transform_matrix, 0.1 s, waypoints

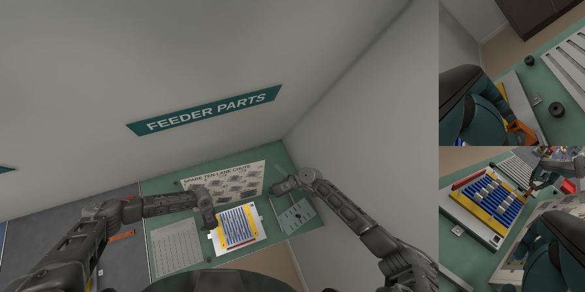R 280 -300 137, 0 0 -100, -38 92 0, 21, tips 17 21 106, 17 72 107, 6 44 74, -10 41 66. L 140 52 84, -2 -1 -100, 94 33 -2, 2, tips 16 -36 124, 16 -59 125, 7 -46 63, -10 -44 55. Base. Head 0 69. Camera 216 0 991, 36 0 -93, 0 -100 0
right matrix: -0.925 -0.381 0.000 0.280 -0.381 0.925 -0.004 -0.300 0.002 -0.003 -1.000 0.137; gripper: 0.021; thumb: 0.017 0.021 0.106; index: 0.017 0.072 0.107; middle: 0.006 0.044 0.074; ring: -0.010 0.041 0.066
left matrix: -0.330 0.944 -0.022 0.140 0.944 0.330 -0.009 0.052 -0.001 -0.024 -1.000 0.084; gripper: 0.002; thumb: 0.016 -0.036 0.124; index: 0.016 -0.059 0.125; middle: 0.007 -0.046 0.063; ring: -0.010 -0.044 0.055
base: 0.000 0.000 0.000
head: 0.000 1.201

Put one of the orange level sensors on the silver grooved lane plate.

right matrix: -0.925 -0.381 0.000 0.280 -0.381 0.925 -0.003 -0.300 0.002 -0.003 -1.000 0.136; index: 0.017 0.072 0.108; ring: -0.010 0.041 0.065
left matrix: -0.321 0.947 -0.023 0.141 0.947 0.321 -0.017 0.051 -0.009 -0.027 -1.000 0.083; gripper: 0.000; thumb: 0.017 -0.047 0.120; index: 0.018 -0.047 0.120; middle: 0.007 -0.045 0.064; ring: -0.010 -0.043 0.056
head: 0.002 1.198
